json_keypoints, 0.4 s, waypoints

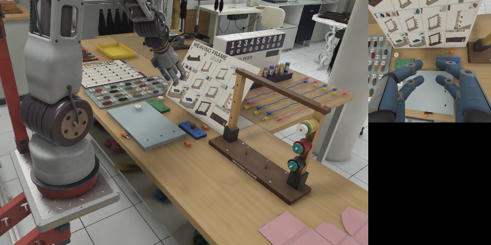R 733 167 227, 53 15 -84, 7 -99 -13, 23, tips 18 -20 147, 18 19 146, -18 20 146, -18 -20 146. Base. Camera 120 -678 648, 54 67 -51, 81 -59 8
{"arm": {"points": [669.7, 148.3, 326.8, 731.5, 188.1, 229.5, 734.7, 145.1, 223.7], "thumb": [18.1, -20.1, 146.5], "index": [18.4, 19.4, 146.2], "middle": [-18.4, 19.8, 146.5], "ring": [-18.4, -19.8, 146.4]}, "base": [0.0, 0.0, 0.000]}

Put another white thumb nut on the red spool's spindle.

{"arm": {"points": [676.5, 284.5, 251.1, 693.4, 314.8, 134.2, 700.1, 271.5, 132.1], "thumb": [18.1, -20.2, 146.0], "index": [18.4, 20.5, 146.4], "middle": [-18.4, 20.2, 146.6], "ring": [-18.4, -20.1, 146.5]}, "base": [0.0, 0.2, 0.000]}
